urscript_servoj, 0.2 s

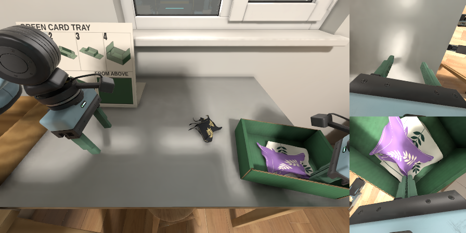R joints 129 84 -85 137 95 -95 10, 361 -353 808, 0 0 -100, 68 -73 0, 3. L joints 128 52 -76 121 102 -95 -19, 448 194 863, 0 -14 -99, -100 0 0, 72. Torso joints 247. Base. Head 0 46. Camera 242 0 1148, 70 0 -72, 0 -100 0
servoj([2.2441, 1.4733, -1.4797, 2.3988, 1.6632, -1.6514, 0.1801]) # right
rq_move(249) # right
servoj([2.2342, 0.9018, -1.3197, 2.1075, 1.7773, -1.6599, -0.3341]) # left
rq_move(89) # left
set_torso([0.247])
set_base([0.000, 0.000, 0.0000])
set_head([-0.0010, 0.7986])

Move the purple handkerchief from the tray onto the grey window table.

rq_move(255) # right
set_base([0.000, 0.000, -0.0003])
